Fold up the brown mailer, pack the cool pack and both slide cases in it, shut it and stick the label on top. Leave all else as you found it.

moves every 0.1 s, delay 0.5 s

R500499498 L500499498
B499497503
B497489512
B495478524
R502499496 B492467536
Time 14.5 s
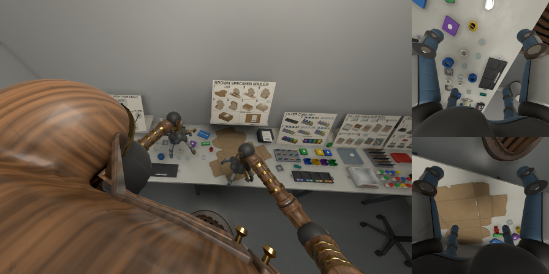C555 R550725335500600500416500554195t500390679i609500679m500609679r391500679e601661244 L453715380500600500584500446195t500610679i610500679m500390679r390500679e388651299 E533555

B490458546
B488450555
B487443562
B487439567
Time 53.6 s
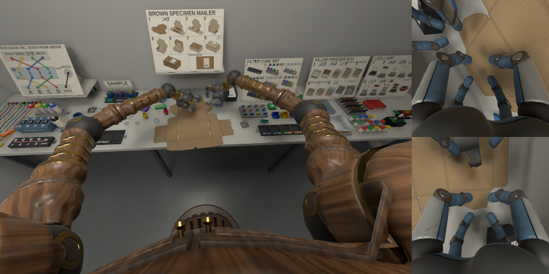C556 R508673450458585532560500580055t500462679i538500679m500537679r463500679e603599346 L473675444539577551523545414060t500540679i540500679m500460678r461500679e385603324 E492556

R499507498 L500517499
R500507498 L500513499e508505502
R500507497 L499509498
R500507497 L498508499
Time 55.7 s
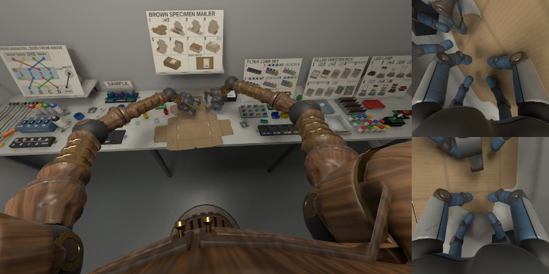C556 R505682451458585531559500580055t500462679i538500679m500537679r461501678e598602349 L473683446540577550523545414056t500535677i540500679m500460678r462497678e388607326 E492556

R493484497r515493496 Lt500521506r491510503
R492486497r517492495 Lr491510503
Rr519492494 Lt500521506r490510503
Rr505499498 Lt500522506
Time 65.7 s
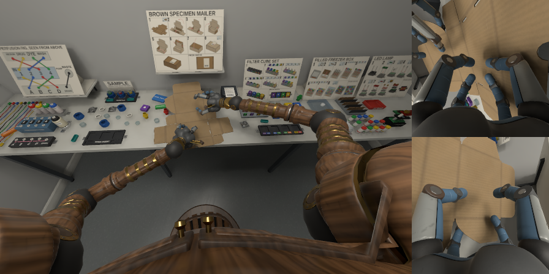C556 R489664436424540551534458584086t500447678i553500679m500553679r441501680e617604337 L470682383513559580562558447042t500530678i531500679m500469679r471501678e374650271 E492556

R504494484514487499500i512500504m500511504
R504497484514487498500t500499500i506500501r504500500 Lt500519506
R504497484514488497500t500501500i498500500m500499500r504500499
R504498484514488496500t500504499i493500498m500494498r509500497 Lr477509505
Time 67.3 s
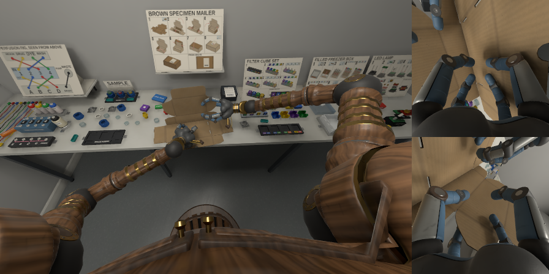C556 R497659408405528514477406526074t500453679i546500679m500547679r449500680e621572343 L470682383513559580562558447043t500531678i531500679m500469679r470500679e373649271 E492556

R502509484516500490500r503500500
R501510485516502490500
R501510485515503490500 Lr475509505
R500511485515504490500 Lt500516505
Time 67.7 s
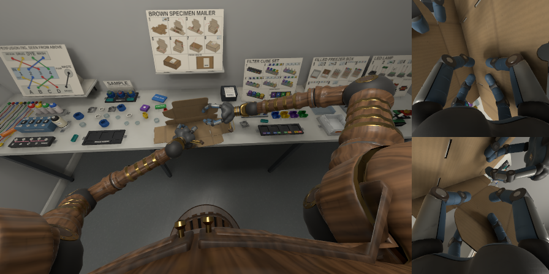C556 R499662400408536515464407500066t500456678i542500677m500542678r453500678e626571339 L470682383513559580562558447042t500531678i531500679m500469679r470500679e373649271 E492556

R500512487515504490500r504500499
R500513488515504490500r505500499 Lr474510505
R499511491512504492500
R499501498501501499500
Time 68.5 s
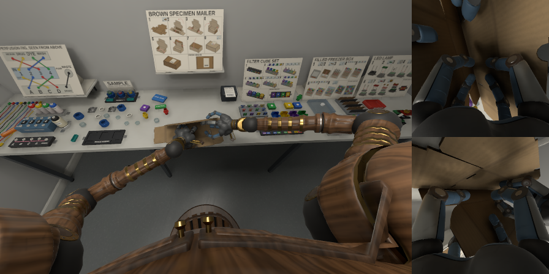C556 R501672390422549540438430464072t500454679i546500679m500546678r451500680e639590322 L470682384513559580562558447042t500530678i531500679m500469679r469500679e373649271 E492556

R499489513484496510500
R498489514484498510500r504498499 Lt500515505
R497490514484499510500m499501501
R497491515484501509500r503497499
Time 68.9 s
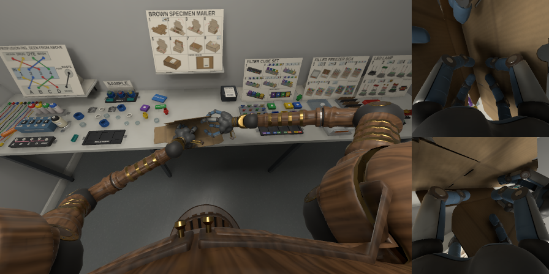C556 R500669392417547531445421473072t500454679i546500679m500546678r454501679e638585326 L470682384513559580562558447042t500531678i531500679m500469679r469500679e374649271 E492556

R496492516484503508500t500499500i501500500m499501501r502497499
R496493517484504508500m499501500r501497499
R496494517484505509500t500498500m499502500r500497499 Lr474511506
R495496517484507508500i501500500r500498499 Lt500515504
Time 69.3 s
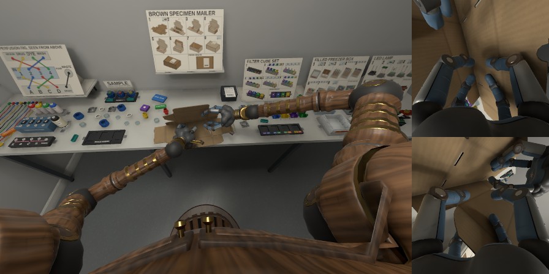C556 R499664397410539518459409492072t500454679i546500679m501546678r455501679e630572336 L470682383513559580562558447042t500530678i531500679m500469679r469500679e374649271 E492556

R495497516485508507500i501500500m499502500r499498499
R495498516485508507500i501500500r499499500
R495498516485508507500m500500499r499499500
R495498516485509507500r499499500 Lt500514505
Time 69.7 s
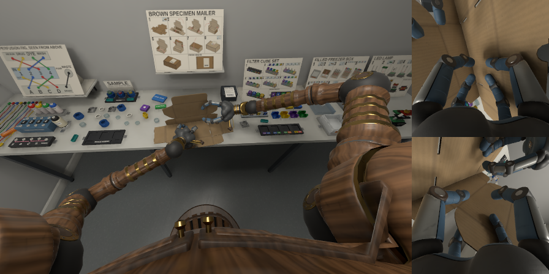C556 R498660405406531513471406516074t500453679i547500679m500547679r455500678e623569342 L470682383513559580562558447042t500530679i531500679m500469679r469500679e374649271 E492556

R495499515486508506500r499500500
R497500508492505503500 Lt500513505
hold
R499499500r500501501 Lr474512505
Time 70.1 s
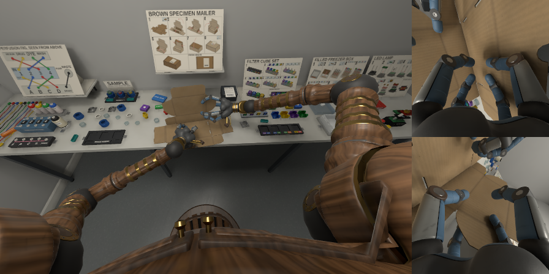C556 R496659412404524517485410540077t500452679i548500679m500549679r453499678e619573344 L470682383513559580562558447043t500531678i531500679m500469679r469500679e374650271 E492556

hold
hold
hold
R499500499 Lt500513504
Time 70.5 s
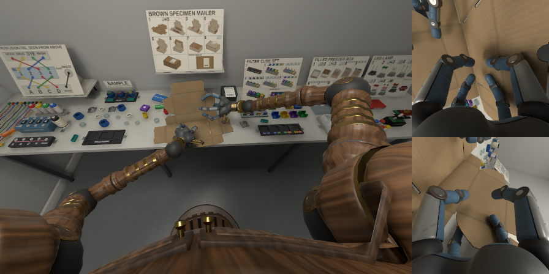C556 R495658417405521522495417556077t500452679i548500679m500548678r452499678e617576345 L470682383513559580562558447043t500531678i531500679m500469679r469500679e374650271 E492556

R498500499
Lt500512504
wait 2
R497500506494505502500t500498500i502500500m500501500r499500499e496501502
R496501513489509504500e495505502 Lt500506503i499500500m500501500r488507504
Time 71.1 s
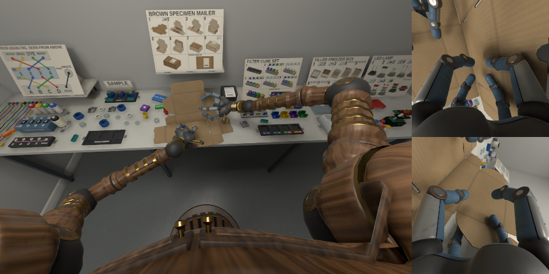C556 R495658418405521522495417555077t500452679i548500679m500548678r451500679e617576345 L470682383513559580562558447043t500531678i531500679m500469679r469500679e374650271 E492556

R505499512491508503500r499500500e502503498 Lt500505503r489506503
R520495507494505501500
R536491505
R545489506r501500500 L499507500r489510504
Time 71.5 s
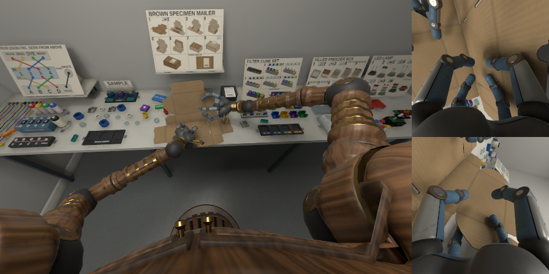C556 R494658418405521523496417556077t500452679i548500679m500548678r451500679e617576345 L470682383513559580562558447043t500531678i531500679m500469679r469500679e374650271 E492556

R544491506498501500500e517489488 L499497500
R538493505495502499500t500501500i499500500e519495485 L498487500500501499500t500508504r490511503
R528496501491504498500t500504499i494500498m500495499r506500498e512488491 L498484501496504500500
R520499497487507497500t500501500i499500500m500499500r501500500 L497486501492507502500t500496499i499500500m500501500r503500499
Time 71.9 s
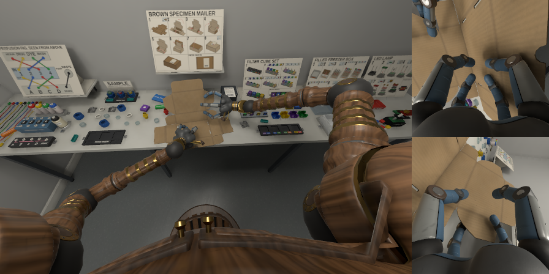C556 R500657423407520530505425566079t500450679i550500679m500549678r450500679e619576344 L471682383513559580562558447039t500528678i530500679m500469679r469497679e374650271 E492556

R515500495484508497500 L495490503489510504500t500494497r508494498
R514501493484508497500i501500501r499500501 L493492506487511505500t500494497r509493497
R513503491484508496500e500477499 L492493509486511505500
R513504490484507496500e499478499 L492494510486511505500m500501500r504498499
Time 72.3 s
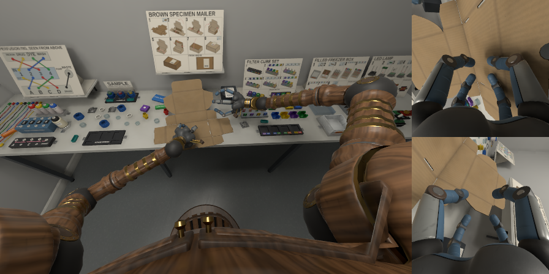C556 R518655425408523531506429570079t500451679i549500679m500549678r451500679e627571337 L470680383514560579561557445047t500536682i530500679m500469679r462506682e373649271 E492556

R512503489484507496500e496477501 L493495510486511505500t500496499i495500498m500506498r507500498
R511504487484508496500i499500500e495476501 L493496510486512505500t500501500i499500500m500501500r501500500
R510505485484508496500t500501500i499500500e495479501 L494497509487512505500t500500501
R508504484484507496500i500500499e493479502 L496498509489512505500t500501500m500499500r499500500
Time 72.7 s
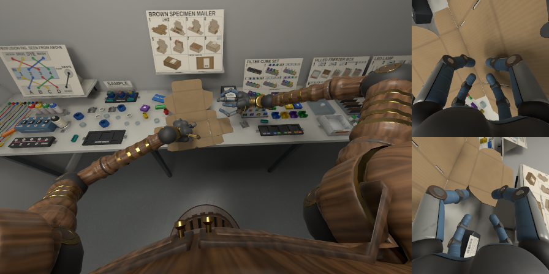C556 R526655423413535535512446584076t500452679i548500679m500548678r452500679e630560336 L469676385520574565549550428040t500530679i530500679m500470679r468501680e367637283 E492556

R507504483484507496500i501500500e490479504 L499499509491514506500t500499500m500499500
R506504481483507496500i500500501m500499500r501500500e487476505 L500500509493516507500
R505504481483507496500t500503499i495500499m500496499r505500499e484476507 L500500509494516507500
R503502480485508497500t500501500i499500500m500499500r501500500e483477507 L501500510495516506500r499500500
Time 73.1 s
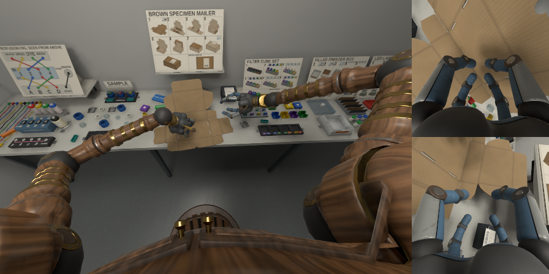C556 R531658418420548535520468592077t500452679i547500679m500548678r452500679e630550334 L466675389523587544531537412036t500529678i527500678m500473678r473500678e363620297 E492556

R501502477488511496500e494483499 L502501510495516506500t500497498i495500498m500504498r504500498
R499502472492513495500i501500500r499500500 L502502510495515507500t500499500i499500500m500501500r501500500
R496502464495514495500 L502502509495515507500t500497499i496500499m500504499r503500499
R493502457496515495500 L503502508495515506500t500501501i501500501m500498501r498500501
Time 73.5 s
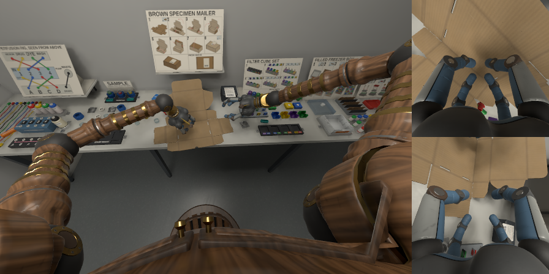C556 R535660411426561530530490595075t500453679i548500679m500548678r453500679e628541333 L466675392522594528508527404037t500528679i528500679m500472678r472500678e366608309 E492556

R489502454496515495500e539543470 L503502507495514506500t500499499i498500499m500502499r502500499
R486501453497515495500e530549475 L502502507495514506500t500501501i502500501m500499501r498500501
R481501454497516494500t500501500i498500500m500498500r502500500e520553484 L502504507495514506500t500499499i498500499m500502499r502500499
R478502456497517494500t500505498i493500498m500494498r507500498e507556496 L502505506495515507500t500495498i493500497m500507497r507500497
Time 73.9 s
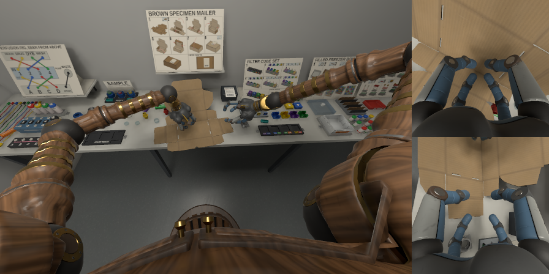C556 R536662400436570532546502589073t500454679i546500679m500546678r454500679e629534330 L466676397518597515483518403033t500527678i526500678m500474678r474500678e373599318 E492556

R474503461498515495500t500501500i499500500m500499500r502500500e494552508 L501506504495515507500t500492496i487500494m500512494r512500494e527491516
R471504469499511497500t500499501i502500501m500502501r499500501e485547517 L501507502496514506500i490500496r509500496e525493513
R465506475501505499500t500498501m500502501e478544522 L500512500497510504500t500498499i496500498m500504498r504500498e519500508
R457509477503499501500m500501501e474544523 L500520499t500504502i505500502m500495503r495500503e513509503
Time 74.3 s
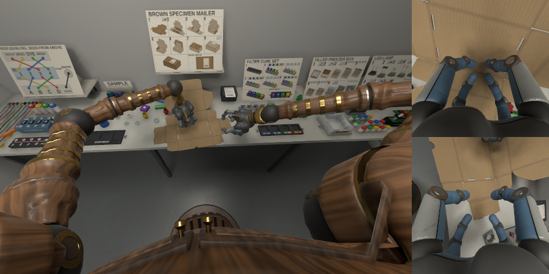C556 R531663381450576541566503575073t500454679i546500678m500547678r454500679e646551317 L467677400511599504460508409033t500526678i526500678m500474678r474500678e381595326 E492556

R452510480504496502500r499500500e471545522 L499521499t500508504i512500505m500489505r490500505
R451513483504495503500e468544520 L499517499t500508503i512500505m500489505r489500505
R456521488503496503500e468542516 L499510499t500505502
R464531496e469540512 Lt500506503i506500502m500491504r491500504
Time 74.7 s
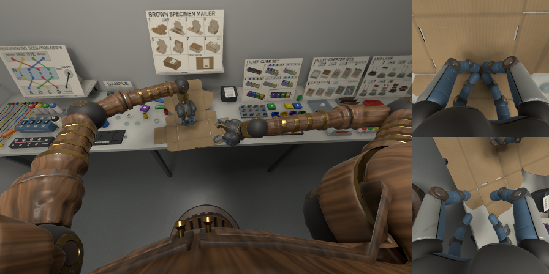C556 R520665366462579548579500561071t500455679i544500679m500545678r456500679e646574318 L468681402502600495441497419015t500519674i514500673m500485673r484500673e391591333 E492556

R477527500e478528507 L499510499500500500500i507500503m500489505r489500505
R490513500e491512502 Lt500507504i508500504m500488506r488500506
Re499501500 L499510498t500508504i509500504m500486506r486499506
Lt500509505i510500505m500485507r485499507
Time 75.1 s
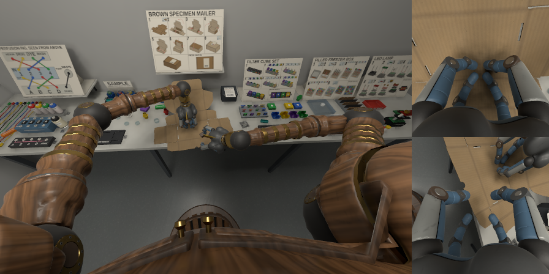C556 R500670359457575550576500565071t500455679i545500679m500546679r455500679e633593327 L468687402501600495440496420024t500523676i522500676m500480675r480500675e395594334 E492556

Lt500509505i510499505m500484507r484499507
Lt500510505i511499504m500483507r483498507
R499499500501500500500 Lt500511505i511499504m500482507r483498507
R499499501 Li510499504m500482507r482498507
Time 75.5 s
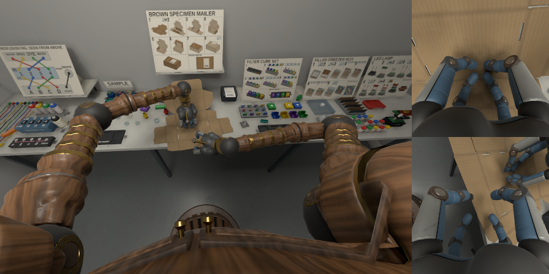C556 R492679359456575550575500566071t500455679i545500679m500546679r455500679e624605331 L468687403501600495440496420025t500524677i524500677m500479675r479501675e395594334 E492556

Lt500511504i509499504m501482507r482498507
Lt500511504r482498507
Lm501483507r482498507
Lr482498507
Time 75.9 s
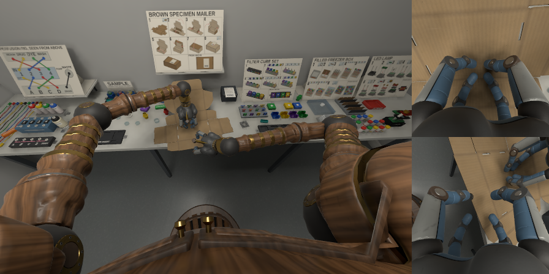C556 R492678359456574550575500566071t500455679i545500679m500546679r455500679e624605331 L468686403501600495440497420029t500525678i526500678m500476677r476501677e395594334 E492556

R500503501 Lm500483507
R501515504499497500500e506513487 Lt500506503i505500503
R502523509499495500500e509525477 Lt500505502i504500502r483498506
R500516514e505525480
R497503517499499499500e498516492 Lt500504501i503500501r483499506
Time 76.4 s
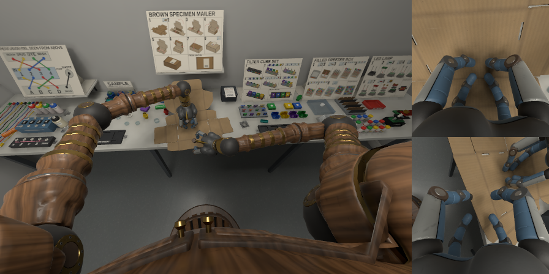C556 R492678359456574551575500566071t500455679i545500679m500546679r455500679e624606331 L468686403501600496440497420037t500530680i530500680m500473678r473500678e395594334 E492556

R495491515494500495500e489499511 Lt500503501
R494485512490500491500i499500500m500499500r501500500e480480530 Lt500502501i502500501r484499506
R492486515490500489500t500501500r501500500e474469540 Lt500501501
R492489518492500491500t500502500i498500500m500498500r502501499e476472534 Lt500500501i502501500
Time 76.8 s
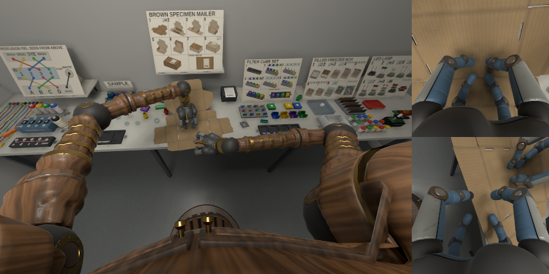C556 R493685362454575548572500569071t500455679i545500679m500546679r455500679e626611326 L468686403501600496440498420039t500531680i530499680m500472679r472500679e395594335 E492556

R496488512499500499500t500504499i494500498m500494498r510502497e494488511 Lt500500501i501501500
R501486506507500506500t500509497i486500495m500486495r524504493 Lt500499500
R504483503512500511500t500517493i475500489m500475489r541505486 L499515498t500499499i498500499r485500506
R503481503513500512500t500516493i477500489m500477489r537503485 Lt500499499i497500499m500486505
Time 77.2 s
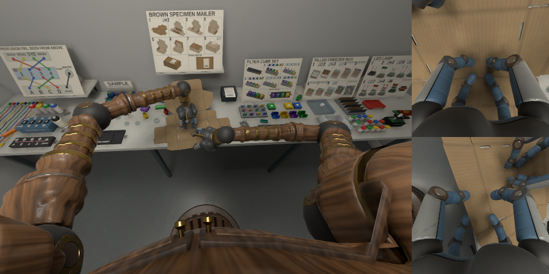C556 R491682368461583540572501569071t500455679i545500679m500545679r452499680e622611329 L468686403501600497440498420040t500531680i530499680m500472679r471500679e394594334 E492556

R501479508514500513500t500516492i477500488m500477488r536501482e522519467
R499480514513500512500t500507497i489500495m500489495r524500488 Lt500499500i497500499
R498485522509500508500t500506497i491500496m500491496r528500484 Lt500498500m501487505r487501505
R497492527t500500501i498500500m500498500r523502487e500498502 Li498501500m502488505r488502505
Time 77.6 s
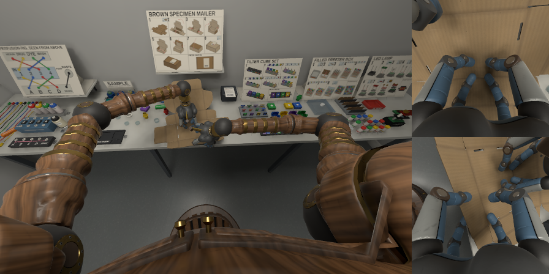C556 R490677372460582541572500569054t500462677i535500676m500535676r453498679e620606334 L468685403501600496440497420040t500530680i531500680m500471680r471499680e395593335 E492556

R500500530502500501500t500496502i504501503m501504503r505503498e498492508 Li499501500
R503506529502500501500t500503502i498501502m501497502r501503504e500493505 Li500501500m501489504
R505508520t500500503i501501504m501501504r494503508e501496502 Li501500500r487502504
Rt500486509i522500512m500522512r472503517e500499501
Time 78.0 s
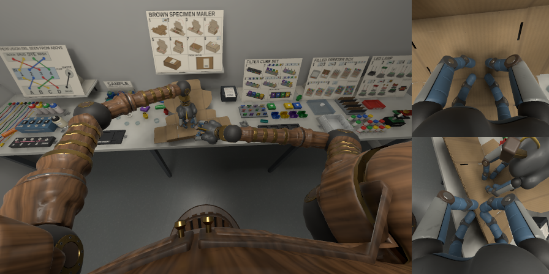C556 R490668377447565555572501569012t500480668i511500665m499512664r475497672e629614321 L468685404501600496440497420040t500529679i528499679m499470680r470499680e395593335 E492556

R501503502r465504517 Lm500490505r487502505
Rr463504515 Lr488502505
Rr466504511 Lm501490505
R499501500r464504511 L499500500500500500500r489502505
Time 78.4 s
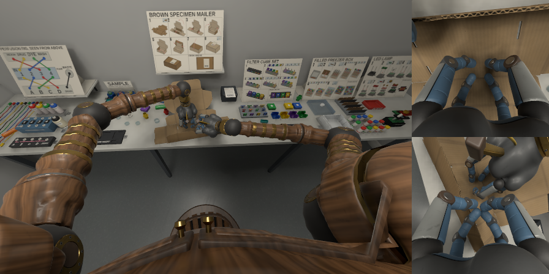C556 R491668389446562557572500569012t500481670i512500667m500512668r493497664e629613322 L468686404501600498440499420038t500528679i527500679m500470679r472499679e395594334 E492556

Rr462503511
Rr462502510
Rr462502510 Lm500496501r496500502
R502504497r467501507 Lm500497501r497499502
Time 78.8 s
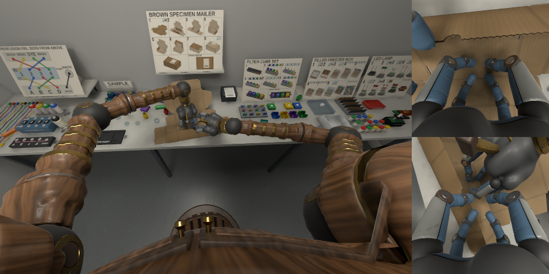C556 R491668390445561557572500569048t500465679i533500678m500534679r480499673e629612323 L468686404501600498440499420037t500528679i528500679m500471679r471500679e394594334 E492556

Rr485501502 Lm500498500r499499501
Rr495501501 Lm500500499r500499500
R500504502r502501500 L500506497498500500500m500502499r501499500
R502507508498500499500r506501499 L500512495497500501500m500504498r502498499
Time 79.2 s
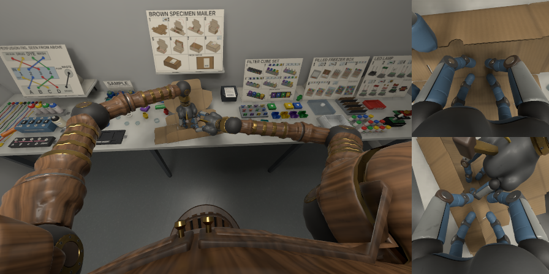C556 R491668389446562557572500569050t500465679i534500679m500535679r457501681e629611322 L468685404501600499440500420042t500528679i528500679m501466682r466501682e394593333 E492556

R503510512497499499500r510501498 L501516493497500502500m500505498r503498499
R502512515498499499500r513503498 L501516493497500501500m499505499r504498499
R501514515499500499500r515506498e494497508 Lm499505499r506499499
R498515513500500499500r513507498e493501507 Lm500504500r508501499
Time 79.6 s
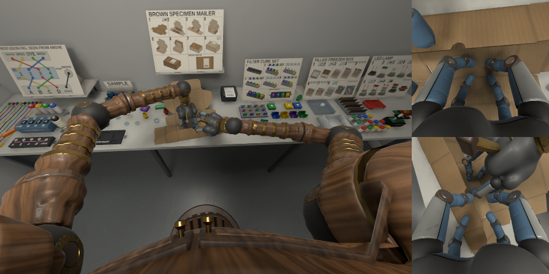C556 R492668389446562557572500569050t500465679i534500679m500535679r443501684e629611322 L468685404500600498440499420042t500528679i528500679m501466681r466501681e394593333 E492556

R497509506i501500500m500501500r509508499e495506501 Lr507501499
R496494493503500501500e502509493 Lr506501500
R494482481504500502500t500498500i503500500m500502500r497509502e505511489 Lm502500501
R491481471r497507502e503512490 Lm503500502
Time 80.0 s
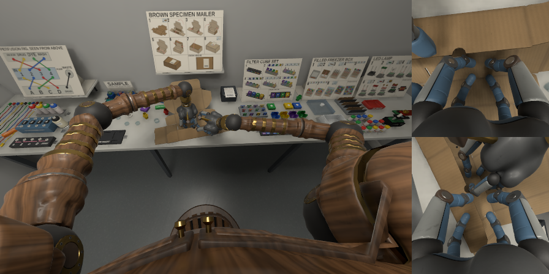C556 R493671394446566553572503570050t500465679i534500679m500535679r455495681e628608326 L467686404497600499440497420038t500528679i528500679m499470679r466499680e395593335 E492556

R492486465r497503501e502511491 Li502501501r500501501
R500493463500500500500r497501501e506507489 Lm503499502
R513497465498501500500t500501500i499500500m500499500r502497500e515502482 Lt500500499r499501501
R529496470497503501500t500506498i493500498m500493498r510495497e526494473 Li502501501m504498502
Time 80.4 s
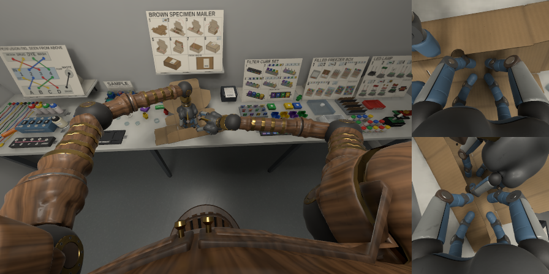C556 R492671392446566553572502570051t500465679i535500679m500535679r467501678e628607326 L468686404498600498440497420035t500528679i527499678m498474678r474499678e396594334 E492556

R538494476495505503500t500507497i490500496m500490496r513496495 Li503501502m504497503r498502502
R539497480491508505500t500503500i498500500m500497500r503498499
R537501482488511507500t500502502i499500502m500499502r501499502 Lt500500501m505496503r497501502
R535503484487513507500t500501502e520513451
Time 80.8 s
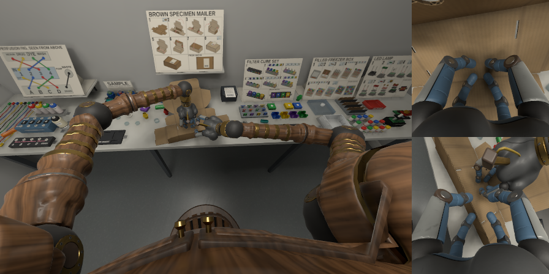C556 R492666378446565554572502570054t500463679i537500679m500537679r463505680e631611321 L468686404498600498440497420034t500528679i527500678m499474678r475499678e396593334 E492556

R533504485487513507500t500504500i494500501m500497501r503500501e517513451 Lm505495503r496502501
R532507487487512508500t500505500i495500500m500495500r505500500 Li504501502m506495503r496502502
R530510489488512508500t500509500i492500500m500491500r505500500 Lm506494503r495502502
R529513492488512507500t500505500m500494500r505500500
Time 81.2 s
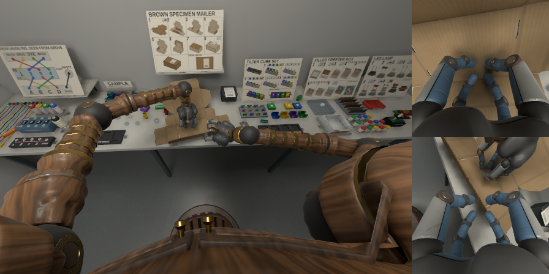C556 R507664368447567553578513562042t500469678i531500677m500530677r472501677e643609306 L468686404499600498440498420034t500528678i527500678m498474678r475500678e395594334 E492556

R527516495487512507500t500505500i495500500m500494500r505500500e509497474 Li505501502m507494504r495502502
R525520498487512507500t500505500i494500500m500494500r506500500e506498479 Lm507493504r494502503
R520519500490510506500t500502500i497500499m500497499r503500499e503500484 Lm508493504
R510511500495506503500t500509496i486500493m500486493r514500493e502500493 Li506501503r493503503
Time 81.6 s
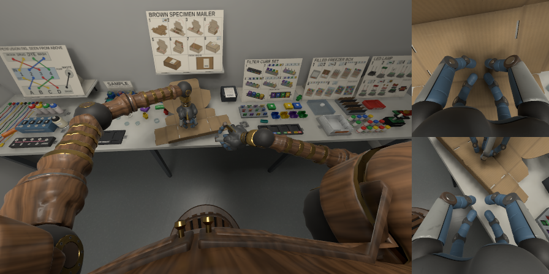C556 R522667362449570550585532542034t500473679i527500679m500527679r475500679e651613285 L468686404499600498440498420034t500528679i527500678m498474678r474500678e395594334 E492556

R502503499498502501500t500502499i497500499m500497499r503500499 Lm508492505
Rt500507497i491500496m500490496r509500496 Li506502503
Rt500509495i487500493m500486492r513500492 Lt500501500m509491505r492503503
Rt500497502i504500503m500504502r495500503 Li507502503
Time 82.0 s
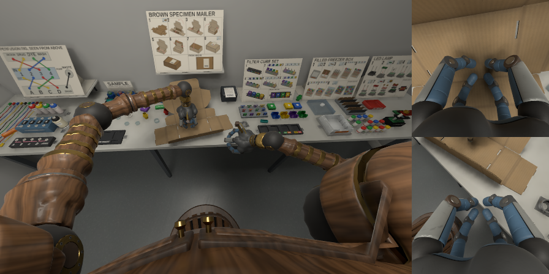C556 R534675361450573546586548518019t500481679i521500679m500520680r481500679e655613272 L468686404499600498440497420034t500528679i527500678m498474678r474499678e395594334 E492556

Rt500495503 Lm510490505r492502503 B500499501
R498500499 L500513494497501501500m510489505 B500497502
R497500498500501500500 Lr491502503 B500494504
R497500497 L500513493497502501500i508501503m510488505 B500492506
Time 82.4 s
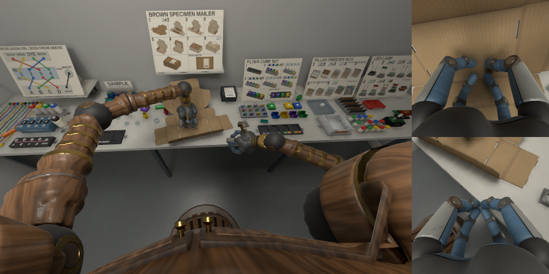C556 R536676361449574545585550514005t500487676i512500676m500512676r488500676e656612269 L468686404499600498440498420034t500528679i527500679m498474678r474500678e395594334 E492556

R497499496500501500500 L499513493t500499500m511488505 B500491507
R496499495500502499500 L499514494497502501500m511488505 B500489507
R495500495 L499514494497502501500m511488505 B501488508
R495500495500502500500 L499514494497503501500r492501504 B501487510
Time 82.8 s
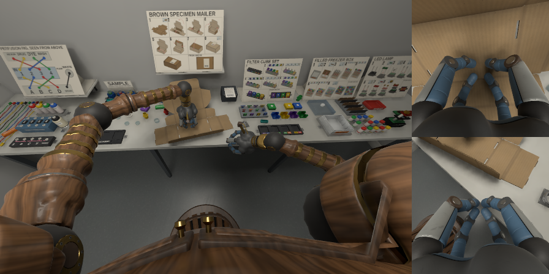C556 R535676361450574545586550514014t500483679i517500679m500516678r483500679e656613269 L468686404499600498440497420034t500528679i527500679m499474678r473500678e395594335 E492556

R494500495500502500500 L499514494498503501500m512487505 B500486510
R494500494500502500500 L499514494498503501500 B500484511
R495500494500502500500 L499514494497503501500m512486505 B500484511
R494500495500503500500 L499514494497503501500i507502503r492501504 B501484511
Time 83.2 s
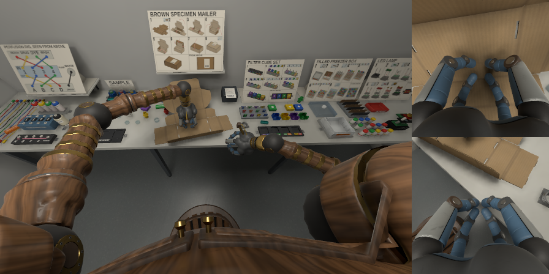C556 R534676359451574547586549512014t500483679i517500679m500517678r483500679e654616267 L467686404499600497438497421034t500528679i527500679m499474678r472501678e395594335 E492556

R494500495 L499514494497503501500 B501484511
R493499495500502500500 L499514494497503500500m509486506 B501484512
R494500495500502500500 Lm507486506r492500504 B500485511
R494500495500502500500 L499514494497502501500 B500486510
